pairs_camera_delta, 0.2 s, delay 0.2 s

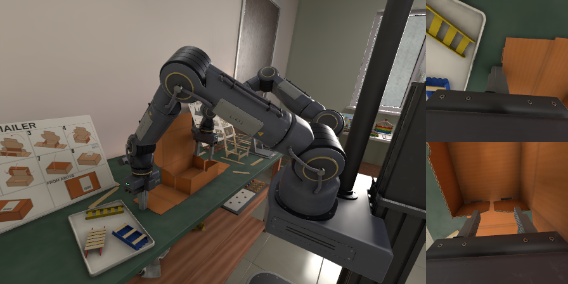R -45 67 1025, -11 94 32, -85 -26 45, 64. L -241 219 725, -9 95 30, 50 -22 84, 0. Base. Camera 461, 9 -95 -30

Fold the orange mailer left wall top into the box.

R: position x=+1 y=+12 z=+3 rotation rx=-0.7 ry=+0.1 rz=-1.1 grip=+1 | L: position x=+4 y=-16 z=+1 rotation rx=+6.1 ry=+1.8 rz=-3.1 grip=+1 | base forward=+0 left=+0 turn_left=+0.0
